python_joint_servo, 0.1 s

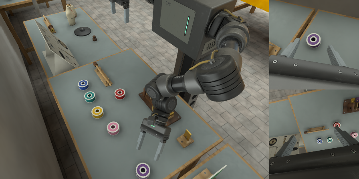R joints 139 31 -93 132 -75 46 -163, 345 -175 354, 0 0 -100, 0 100 0, 110. L joints 104 30 -136 117 -74 -51 9, 581 372 86, 67 39 -63, 25 -92 -30, 80. Torso joints 744. Camera 796 591 795, -38 -54 -75, -82 58 0
right.servo_j([2.421, 0.533, -1.615, 2.309, -1.315, 0.795, -2.844])
right.gripper.move(0.110)
left.servo_j([1.821, 0.525, -2.381, 2.033, -1.290, -0.893, 0.160])
left.gripper.move(0.080)
torso.move(0.744)

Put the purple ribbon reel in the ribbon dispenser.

right.servo_j([2.421, 0.534, -1.615, 2.309, -1.315, 0.795, -2.845])
left.servo_j([1.753, 0.539, -2.367, 1.977, -1.308, -1.008, 0.441])
